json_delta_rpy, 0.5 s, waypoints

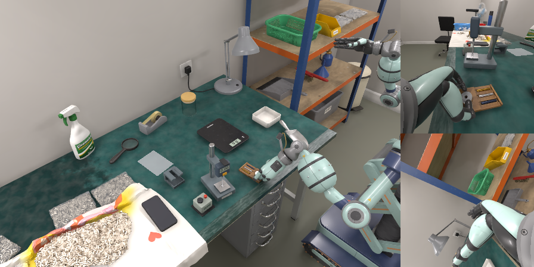R 555 -90 376, 61 79 4, 77 -58 -26, 96, tips 15 -12 123, 21 106 124, 4 106 125, -13 107 122. L 481 554 14, 55 4 -83, 15 -99 6, 14, tips 17 -26 107, 17 -65 109, 6 -45 63, -10 -42 56. Camera -94 1339 1072, 58 -48 -65, -66 -75 -4

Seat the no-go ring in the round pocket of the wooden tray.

{"right": {"position": {"x": -0.1, "y": -0.1, "z": 0.0}}, "left": {"position": {"x": -1.3, "y": -0.4, "z": -5.0}, "grip": 0.00, "thumb": {"thumb_x": 0.3, "thumb_y": -5.1, "thumb_z": -2.6}, "index": {"index_x": 1.3, "index_y": 7.4, "index_z": -3.5}, "middle": {"middle_x": 0.0, "middle_y": -0.1, "middle_z": 0.0}, "ring": {"ring_x": 0.0, "ring_y": 0.4, "ring_z": 0.3}}}
